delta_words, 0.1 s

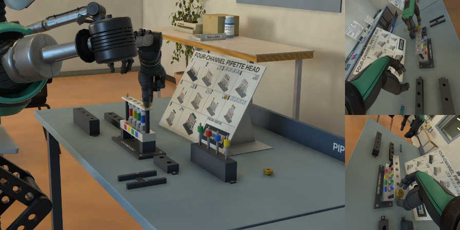R -76 379 1679, 0 100 1, 3 -1 100, 34, tips 15 22 124, 24 72 125, 6 71 125, -10 40 66, -22 39 60. L -186 330 1959, 0 100 -1, -83 1 56, 33, tips 15 -23 125, 23 -71 125, 6 -71 126, -10 -40 66, -21 -39 60. Base. Camera 548, 0 24 97, 100 0 0

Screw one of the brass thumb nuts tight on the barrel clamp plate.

R down 1 near 1 ccw 24 close 1t501499500i500500500m500500500r500500499l500500500 L right 0 tipaway 0 open 1t500500500m500500500r500500500l500500500 B500500500
